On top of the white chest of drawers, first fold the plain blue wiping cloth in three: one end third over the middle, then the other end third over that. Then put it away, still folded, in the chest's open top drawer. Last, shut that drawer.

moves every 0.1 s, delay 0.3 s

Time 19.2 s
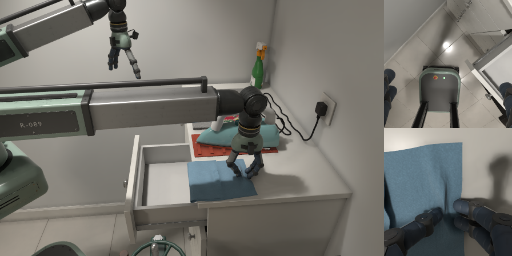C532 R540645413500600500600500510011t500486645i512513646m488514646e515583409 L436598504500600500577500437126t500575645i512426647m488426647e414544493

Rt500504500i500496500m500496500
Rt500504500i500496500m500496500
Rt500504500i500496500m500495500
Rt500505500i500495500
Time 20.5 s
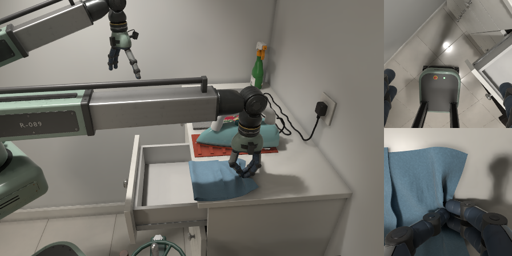C532 R540645413500600500600500510000t500494646i512505647m488505647e515583409 L436598504500600500577500437126t500575645i512426647m488426647e414544493

R495474500
R493470500
R492468500
R491468500
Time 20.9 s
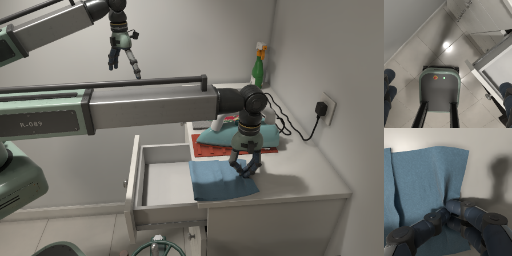C532 R539641413500600500600500510000t500494646i512506647m488506647e514579409 L436598504500600500577500437126t500575645i512426647m488426647e414544493

R490470500
R490474500
R493483500
R496491500
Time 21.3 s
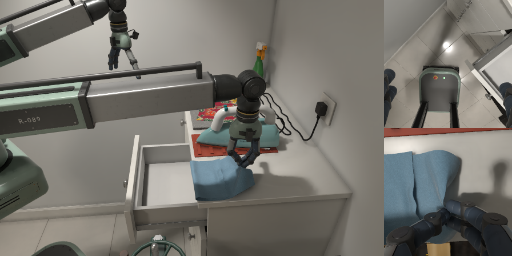C532 R537632413500600500600500510000t500494646i512506647m488506647e512572409 L436598504500600500577500437126t500575645i512426647m488426647e414544493

hold
hold
hold
R492506500
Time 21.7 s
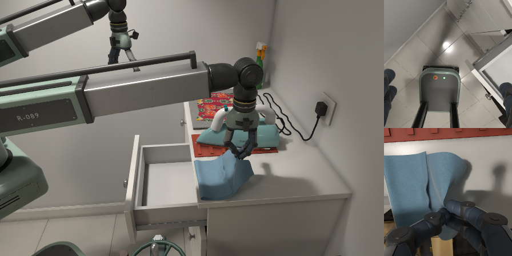C532 R535625413500600500600500510000t500494646i512506647m488506647e510566408 L436598504500600500577500437126t500575645i512426647m488426647e414544493

R484513499
R476518499
R474518498
R474517498
R476516498
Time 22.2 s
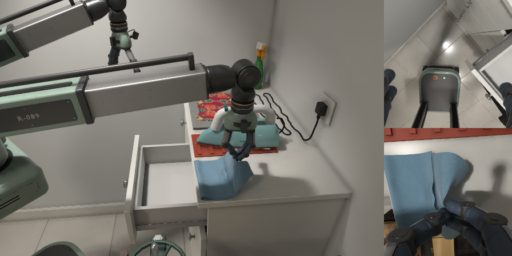C532 R531628412500600500600500510000t500494646i512506647m488506647e505570408 L436598504500600500577500437126t500575645i512426647m488426647e414544493

R480516499
R484514500
R490509500
R495504500
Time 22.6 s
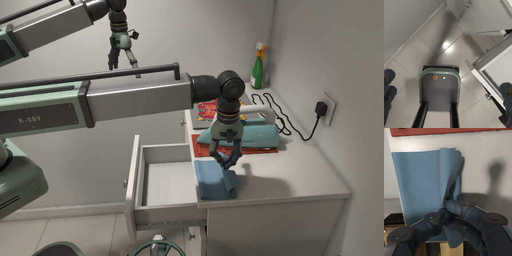C532 R523635411500600500600500510000t500494646i512506647m488506647e497575407 L436598504500600500577500437126t500575645i512426647m488426647e414544493

hold
hold
hold
hold
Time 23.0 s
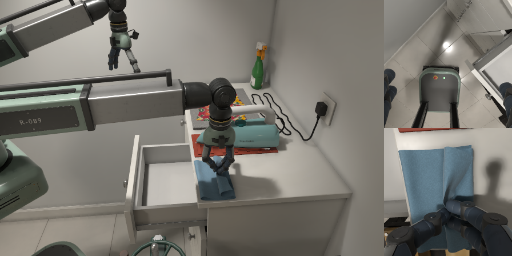C532 R519638411500600500600500510000t500494646i512506647m488506647e494577407 L436598504500600500577500437126t500575645i512426647m488426647e414544493

hold
Rt500510495
Rt500505497i500497498m500497498
Rt500493499i500507499m500507499
Rt500484500i500515500m500515500
Rt500482500i500517500m500517500
Rt500487500i500512500m500512500
hold
